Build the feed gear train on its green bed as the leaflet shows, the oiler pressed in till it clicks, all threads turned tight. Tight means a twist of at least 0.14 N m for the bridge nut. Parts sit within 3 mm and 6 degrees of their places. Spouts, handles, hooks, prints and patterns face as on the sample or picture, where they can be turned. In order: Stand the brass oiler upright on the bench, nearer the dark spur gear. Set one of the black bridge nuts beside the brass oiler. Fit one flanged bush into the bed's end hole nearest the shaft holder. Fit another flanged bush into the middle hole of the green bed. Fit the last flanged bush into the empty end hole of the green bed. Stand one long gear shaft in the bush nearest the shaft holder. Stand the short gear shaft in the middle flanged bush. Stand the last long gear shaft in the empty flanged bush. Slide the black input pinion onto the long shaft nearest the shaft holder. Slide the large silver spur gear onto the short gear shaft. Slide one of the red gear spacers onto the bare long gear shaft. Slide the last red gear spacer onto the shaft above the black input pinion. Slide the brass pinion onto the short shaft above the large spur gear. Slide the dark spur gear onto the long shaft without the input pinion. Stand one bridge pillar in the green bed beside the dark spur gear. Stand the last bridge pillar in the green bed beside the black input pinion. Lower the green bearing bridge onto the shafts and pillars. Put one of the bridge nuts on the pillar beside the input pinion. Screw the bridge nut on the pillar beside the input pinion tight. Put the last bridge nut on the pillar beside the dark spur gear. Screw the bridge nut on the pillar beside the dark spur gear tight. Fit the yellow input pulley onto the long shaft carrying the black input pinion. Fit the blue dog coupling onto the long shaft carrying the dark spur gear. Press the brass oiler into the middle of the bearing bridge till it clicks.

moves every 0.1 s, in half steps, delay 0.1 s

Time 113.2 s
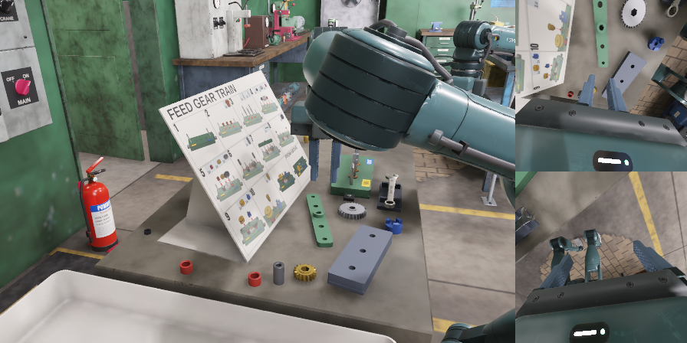C523 R618578492500600500561500579110e686535521 L524574409500600501596501471022e523522333

L479514448
L489516474
L497510492
L498504499
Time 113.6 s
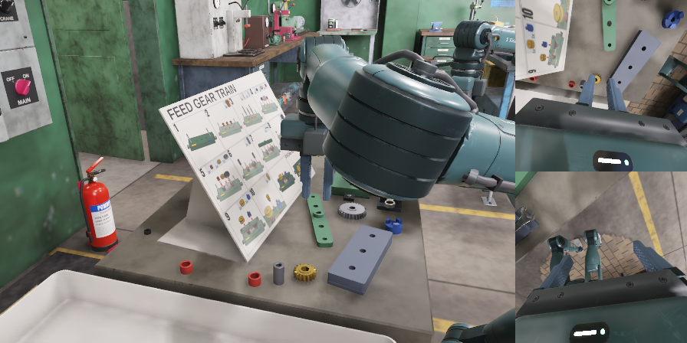C523 R618578492500600500561500579110e686535521 L521577402500600501596501471022e524526327

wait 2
L500500500 B501500501
B505496509
B513489524
B523481541
